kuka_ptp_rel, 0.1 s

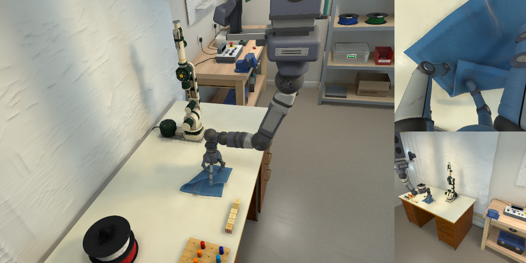R joints 11 12 80 0 -90 -18, 371 -71 799, 3 0 -100, 99 12 3, 39, tips 0 -28 147, 114 0 129, 0 28 146, -114 0 129. Torso joints 634. Base. Camera 4 1033 1894, 30 -76 -57, -95 -28 -12

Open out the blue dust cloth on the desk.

PTP_REL {A1 -0.02, A2 0.22, A3 -0.36, A4 -0.13, A5 0.14, A6 0.16}
GRIP(32.5)
SET_thumb({thumb_x 0.0, thumb_y 2.5, thumb_z 0.0})
SET_middle({middle_x 0.0, middle_y -2.2, middle_z 0.4})
